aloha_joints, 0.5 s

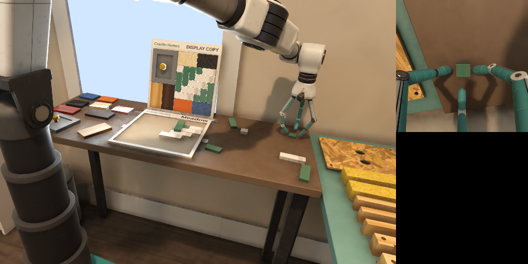R joints 65 42 -76 35 81 -70 -60, 644 -591 25, 5 -2 -100, 61 79 2, 46, tips 0 -30 200, 25 15 200, -25 15 200. Torso joints 460. Base. Camera -345 -524 477, 84 28 -47, 34 -94 5
[1.141, 0.732, -1.332, 0.610, 1.420, -1.216, -1.050, 0.26, 0.000, -0.030, 0.200, 0.025, 0.015, 0.200, -0.025, 0.015, 0.200, 0.460, 0.000, 0.000, 0.000]

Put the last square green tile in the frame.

[1.106, 0.780, -1.323, 0.709, 1.407, -1.168, -0.999, 0.26, 0.000, -0.030, 0.200, 0.026, 0.015, 0.200, -0.025, 0.015, 0.200, 0.460, 0.000, 0.000, 0.000]
